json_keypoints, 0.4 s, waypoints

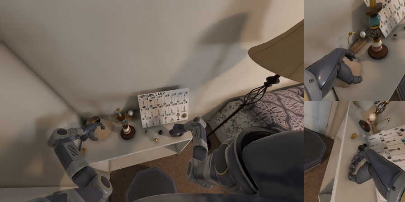R 366 -279 17, 0 1 -100, 34 94 0, 40, tips 15 19 124, 24 74 125, 6 74 125, -10 41 66, -22 39 59. L 453 270 153, -9 -19 -98, -90 43 0, 64, tips 15 -7 125, 24 -87 126, 6 -86 125, -10 -40 66, -21 -39 60. Base. Camera 108 -18 832, 62 -15 -77, -23 -97 0
{"right": {"points": [366.5, -279.8, 136.5, 355.7, -307.5, 16.4, 376.3, -250.9, 16.6], "thumb": [14.9, 19.0, 124.3], "index": [23.9, 74.1, 125.5], "middle": [5.8, 74.4, 125.1], "ring": [-9.8, 40.6, 66.1], "little": [-21.5, 38.7, 59.4]}, "left": {"points": [463.4, 293.1, 270.7, 415.0, 288.3, 153.2, 491.2, 252.2, 153.5], "thumb": [15.4, -7.3, 124.7], "index": [23.6, -86.6, 125.6], "middle": [6.4, -86.4, 125.5], "ring": [-9.6, -40.1, 65.8], "little": [-20.9, -38.7, 59.9]}, "base": [0.0, 0.0, 0.000]}

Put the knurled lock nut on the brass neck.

{"right": {"points": [366.3, -279.8, 136.6, 357.9, -300.8, 16.5, 373.7, -257.5, 16.7], "thumb": [15.0, 26.4, 124.3], "index": [23.9, 64.6, 125.5], "middle": [6.5, 65.9, 125.1], "ring": [-9.8, 40.8, 65.7], "little": [-21.4, 39.5, 59.0]}, "left": {"points": [462.9, 293.0, 271.3, 414.4, 288.9, 153.6, 491.5, 252.4, 154.0], "thumb": [15.4, -7.5, 124.7], "index": [23.6, -86.8, 125.6], "middle": [6.3, -86.6, 125.5], "ring": [-9.6, -40.2, 65.6], "little": [-20.6, -38.6, 59.8]}, "base": [-0.7, 0.5, 0.000]}
